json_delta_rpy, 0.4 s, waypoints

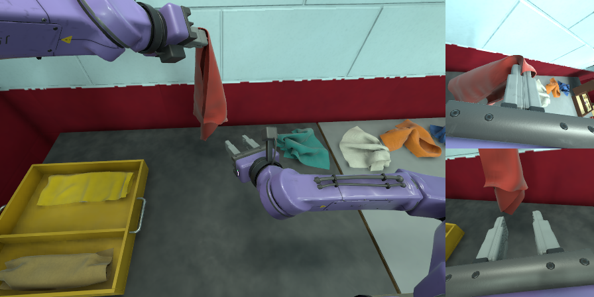R 471 -61 221, 88 32 -35, 34 -94 0, 39. L 580 23 443, 72 -56 -42, -32 -80 51, 2. Base. Head -3 52. Camera 125 -4 641, 62 -3 -78, -5 -100 0

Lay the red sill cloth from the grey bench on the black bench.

{"right": {"position": {"x": -4.8, "y": 9.9, "z": 7.2}, "rotation": {"roll": 0.0, "pitch": -0.5, "yaw": -3.3}}, "left": {"position": {"x": -3.3, "y": 0.8, "z": -2.3}, "rotation": {"roll": -9.6, "pitch": -10.5, "yaw": 14.6}, "grip": 0.03}, "head": {"pan": -0.1, "tilt": 0.0}}
